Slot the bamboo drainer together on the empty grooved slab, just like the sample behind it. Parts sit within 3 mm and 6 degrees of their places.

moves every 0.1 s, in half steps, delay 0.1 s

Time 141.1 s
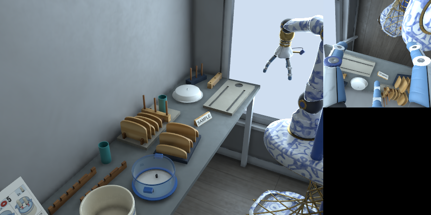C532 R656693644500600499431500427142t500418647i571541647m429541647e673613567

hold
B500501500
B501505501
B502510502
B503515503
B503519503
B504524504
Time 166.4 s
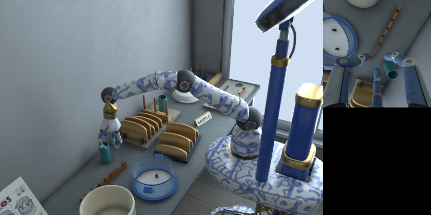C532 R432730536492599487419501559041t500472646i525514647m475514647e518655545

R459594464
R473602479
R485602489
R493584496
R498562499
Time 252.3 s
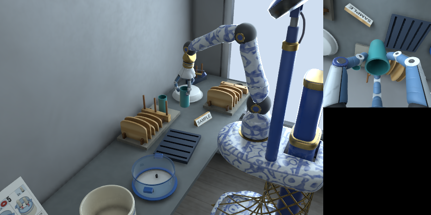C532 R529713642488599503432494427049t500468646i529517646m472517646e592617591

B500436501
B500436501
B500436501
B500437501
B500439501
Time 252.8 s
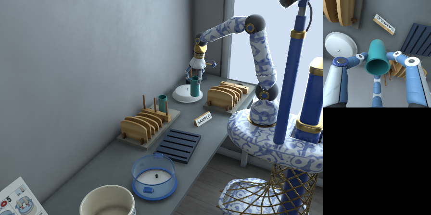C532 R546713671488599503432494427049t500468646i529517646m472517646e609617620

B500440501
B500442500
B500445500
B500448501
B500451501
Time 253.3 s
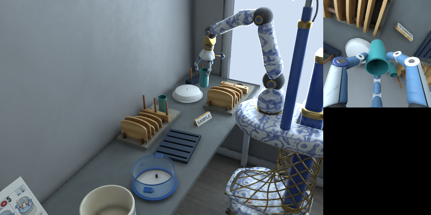C532 R561713696488599503432494427049t500468646i529517646m472517646e624617645

B500454501
B500459500
B500463500
B500468500
B500472501
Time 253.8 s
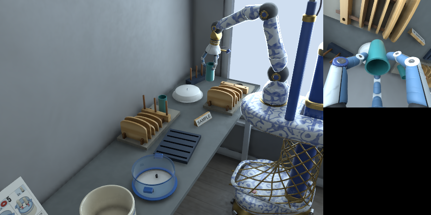C532 R572713714488599503433494426049t500468646i529517646m472517646e635617664

B500477501
B500482500
B500487500
B500492500
hold
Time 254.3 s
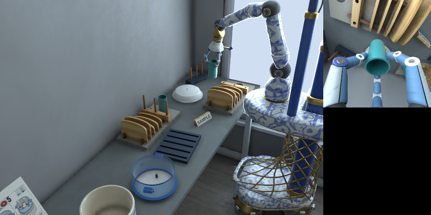C532 R576713722488599502433494426049t500468646i529517646m472517646e640617671

hold
hold
hold
hold
R520506510
R543512524
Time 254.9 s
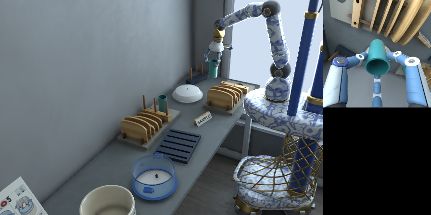C532 R577713722488599503433494426049t500468646i529517646m472517646e640617671

R567518540
R581526548
R590530553501502498500
R592528554
R592528554499500497500
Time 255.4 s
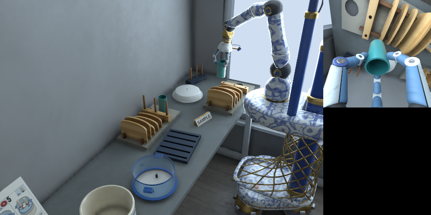C532 R596719733488599502432494427049t500468646i529517646m472517646e644616674

R592530554499500497500
R590538553
R587546550501502496500
R575558542
R560568535
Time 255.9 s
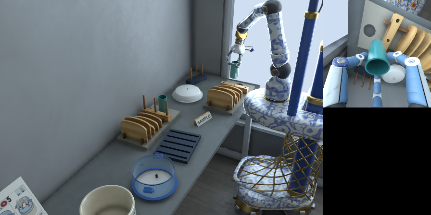C532 R620730747490599501432494427049t500468646i529517646m472517646e643619685

R537566522
R518554510
R506530502
hold
hold
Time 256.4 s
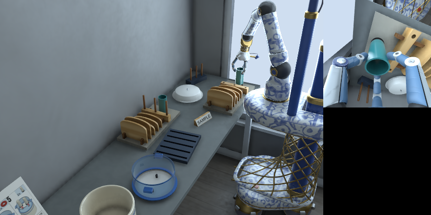C532 R627743751490599502431494427049t500468646i529517646m472517646e641623693

hold
hold
hold
R500508500
R500518500499500502500
R500520500
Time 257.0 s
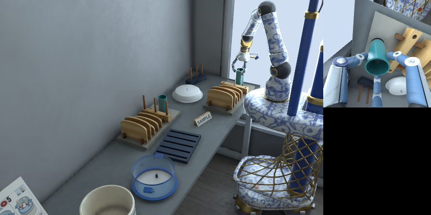C532 R627745751490599502431494427049t500468646i529517646m472517646e641624694

R501516498
R501514498
R500514500
hold
R500502500
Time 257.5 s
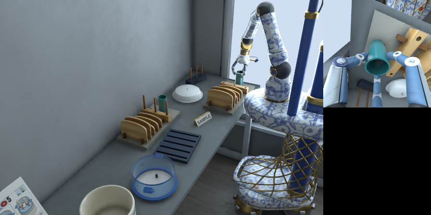C532 R627749751489599502431494427049t500468646i529517646m472517646e640625697

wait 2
R500500500t500506499i492496498m508495498
Rt500499500i499500500m501500500
Ri501500500m499500500
Rt500499500i501501500m499501500
Rt500498500i502501500m499501500
Rt500497500i502501500m498501500
Rt500494500i505503500m495503500
Rt500495500i504502500
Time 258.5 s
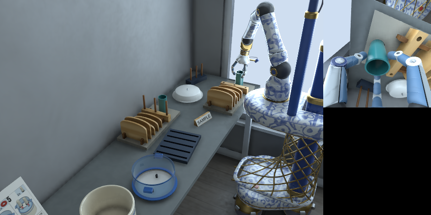C532 R627749751489599502431494427059t500463646i532519647m468519647e640625697

R500500500
hold
Rt500499500
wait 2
R500474500t500506500i495497500m505497500
R497450501t500511500i490494500m510494500
R479438512t500512500i490494500m511494500
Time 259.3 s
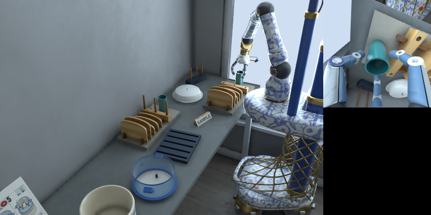C532 R627746751489599502431494427059t500463646i533519647m467519647e641623693

R455442530500498500500t500512500i493496500m511494500
R429464547501494498500t500505499i494497498m506496498e464514508
R411486556501490496500t500507497i490494496m509494496
R401500562504488495500t500502500i497498500m502499500
R401504562505488497500t500498501i502501501m498501501
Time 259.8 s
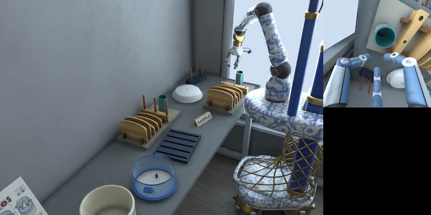C532 R611736761492600502435496424029t500477645i519511644m481511644e632628697

R401506562505490497500t500502500i497499500m504498499
R401506564503492497500t500500501i500500501m499500501
R401504564503490499500t500502499i497498499m503498499
R403504562504490499500t500507498i492495497m508495497
R405504563504492499500t500499501i501501501m498501501
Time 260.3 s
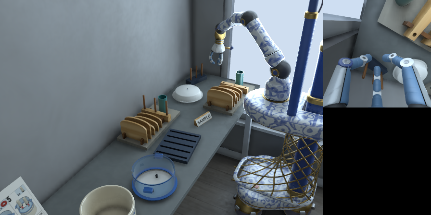C532 R585737778495600503443500418027t500478645i519511645m482510645e618644709

R410506562503492497500
R426506550503492499500
R447504536
R473500519504498501500
hold
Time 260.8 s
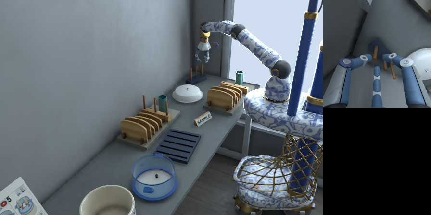C532 R566738790497600505448503415030t500477647i520512646m480511646e610666719

hold
R499498502499500502500
R499500502
hold
R502504501t500503500i498499500m502499500
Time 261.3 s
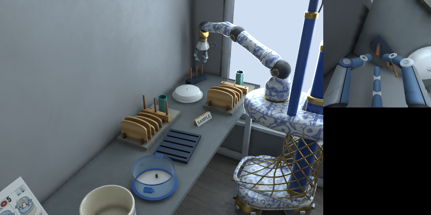C532 R565738791497600505448503415031t500477647i520512646m480511646e610666719

R502522501501500498500t500509500i493496500m507496500
R501542503t500512500i490494500m510494500
R499548502t500502499i498498499m502499499
R502540501t500506498i493496497m507496497
R503524499t500503500i496498500m504498500
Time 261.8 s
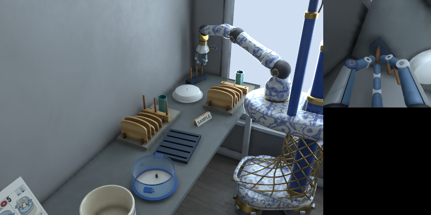C532 R565746791498600506448503415014t500485646i513508646m487508646e609669720

Rt500502500i498499500m502499500
R498500499t500503498i495497497m505497497
Rt500505497i494496496m506497496
Rt500506497i493496496m507496496
hold
